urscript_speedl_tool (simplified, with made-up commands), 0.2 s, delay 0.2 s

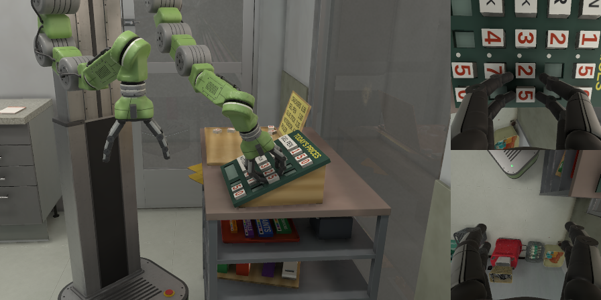R -220 355 1020, 0 100 0, 99 0 16, 126, tips 18 -74 147, 18 74 147, -18 74 147, -18 -74 147. L 137 473 1194, 40 87 29, 89 -44 10, 42, tips 18 29 147, 18 -29 147, -18 -26 145, -18 25 145. Base. Camera 565, 0 32 95, 100 -1 0

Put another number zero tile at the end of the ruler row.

right: speedl(in_tool([0.000, 0.000, 0.000, 0.00, 0.00, 0.00]), a=5)
right: rq_move(0)
right: set_thumb([0.000, 0.000, 0.000])
right: set_index([0.000, 0.000, 0.000])
right: set_middle([0.000, 0.000, 0.000])
right: set_ring([0.000, 0.000, 0.000])
left: speedl(in_tool([0.054, 0.011, -0.055, 0.02, 0.00, -0.04]), a=5)
left: rq_move(182)
left: set_thumb([0.000, -0.018, -0.002])
left: set_index([0.000, 0.027, -0.005])
left: set_middle([0.000, 0.022, -0.001])
left: set_ring([0.000, -0.024, -0.003])
set_base([0.000, 0.000, 0.00])
